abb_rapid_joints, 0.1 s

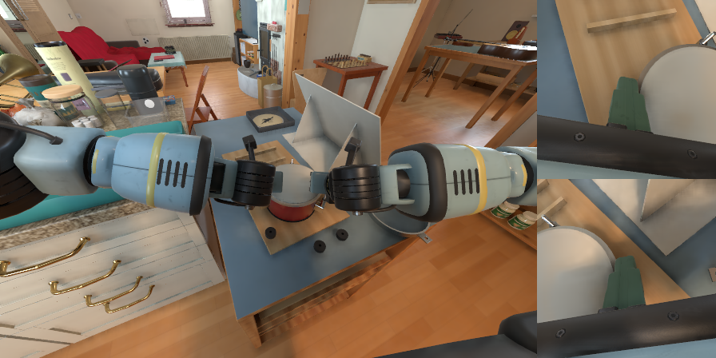R joints 125 47 -102 127 -142 87 99, 555 -217 100, 72 -18 -67, -24 -97 1, 0. L joints 133 9 -110 101 -133 70 97, 591 -37 96, 72 -11 -68, -17 -98 -2, 0. Torso joints 331. Base. Head -8 44. Camera 220 -11 455, 72 -9 -69, -13 -99 0
T_ROB_R: MoveAbsJ [125.5,46.6,-102.1,127.2,-141.7,87.4,99.2], vmax, fine, tool0;
T_ROB_R: g_MoveTo 0.0;
T_ROB_L: MoveAbsJ [133.0,9.1,-109.5,101.4,-132.9,70.0,96.6], vmax, fine, tool0;
T_ROB_L: g_MoveTo 0.0;
Set_torso [330.8];
Set_base [0.0,0.0,0.0];
Set_head [-7.5,43.8];

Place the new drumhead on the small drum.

T_ROB_R: MoveAbsJ [124.8,46.1,-101.9,127.1,-142.7,86.1,99.8], vmax, fine, tool0;
T_ROB_R: g_MoveTo 0.1;
T_ROB_L: MoveAbsJ [132.2,8.8,-109.3,101.6,-133.8,68.8,97.0], vmax, fine, tool0;
T_ROB_L: g_MoveTo 0.2;
Set_base [0.0,-0.2,0.0];
